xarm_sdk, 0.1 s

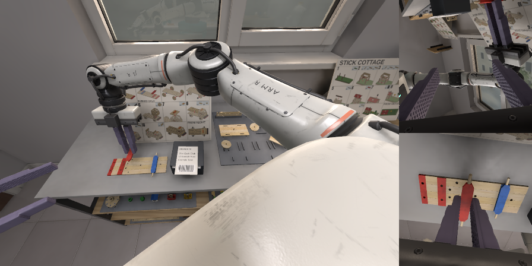R 518 20 79, -23 15 -96, -54 -84 0, 17. L 431 196 183, 0 -100 0, 100 0 -1, 89. Base. Head -33 49. Camera 136 -43 500, 55 -36 -75, -55 -84 0
right.set_servo_cartesian([518.2, 20.3, 78.6, -179.8, 16.2, -32.5])
right.set_gripper_position(112)
left.set_servo_cartesian([431.4, 195.7, 182.8, -126.9, 89.6, 143.1])
left.set_gripper_position(588)
base.move(0.0, 0.0, 0.0)
head.move(-33.1, 48.7)

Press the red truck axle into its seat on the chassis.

right.set_servo_cartesian([527.2, 29.0, 64.9, -179.7, 16.0, -35.0])
right.set_gripper_position(0)
left.set_servo_cartesian([431.3, 195.7, 182.8, -118.4, 89.7, 151.5])
